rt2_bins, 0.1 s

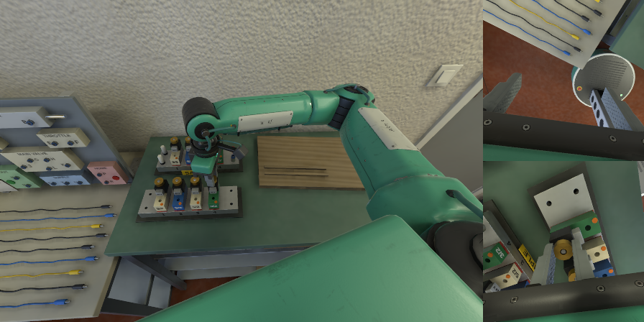R 459 -56 116, 0 0 -100, -87 50 0, 23. L 382 449 289, 0 0 -100, 0 -100 0, 110. Base. Head -20 49. Camera 127 -24 561, 62 -23 -75, -34 -94 0

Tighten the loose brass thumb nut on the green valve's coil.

0 128 128 128 128 128 82 255 128 128 128 128 128 128 0 128 128 128 128 128
